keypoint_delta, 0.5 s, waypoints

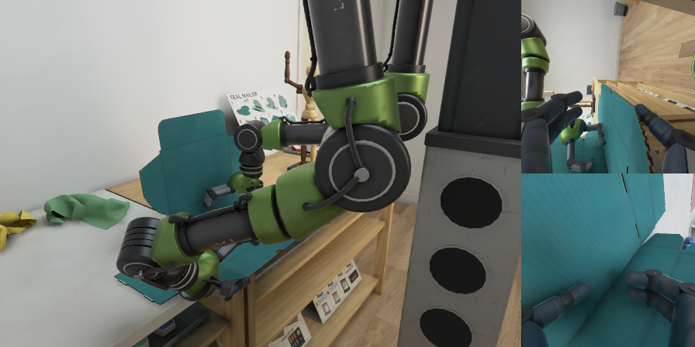R -113 412 829, -61 74 -27, -67 -67 -31, 42, tips 0 -30 129, 12 29 131, -12 29 131. L -31 398 621, 70 20 68, -14 98 -15, 70, tips 0 44 144, 12 -43 145, -12 -43 145. Base. Camera 436, 0 32 95, 100 1 0

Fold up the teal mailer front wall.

R502511501509511504486484494t500480506i500500500m500500500 L484435543501509485509533489t500499500i500500500m500500500 B500500500
